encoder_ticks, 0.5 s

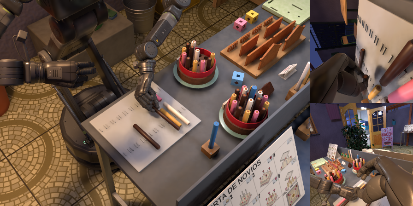R joints 24 64 -4 107 121 -63 5, 411 -248 1157, -15 78 -61, 88 39 28, 24, tips 15 27 124, 23 66 126, 7 66 125, -10 40 66, -21 39 60. L joints 48 22 -81 95 8 -40 -11, 502 -45 851, 76 6 -65, -7 100 2, 2, tips 16 -34 124, 16 -58 126, 6 -44 65, -9 -41 58, -21 -39 53. Torso joints 354. Base. Camera 1104 -602 1932, -45 42 -79, 68 73 0
2322,2774,1999,3262,3423,1332,2107,24,15,27,124,23,66,126,7,66,125,-10,40,66,-21,39,60,2599,2299,1127,3127,2142,1595,1922,2,16,-34,124,16,-58,126,6,-44,65,-9,-41,58,-21,-39,53,354,0,0,2048

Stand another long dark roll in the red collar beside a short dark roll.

2318,2773,1999,3262,3422,1333,2104,24,15,27,124,23,66,126,7,65,125,-10,40,66,-21,39,60,2654,2431,1244,3289,2367,1490,2054,0,16,-44,122,18,-48,122,6,-45,63,-10,-43,56,-21,-40,51,355,0,0,2048
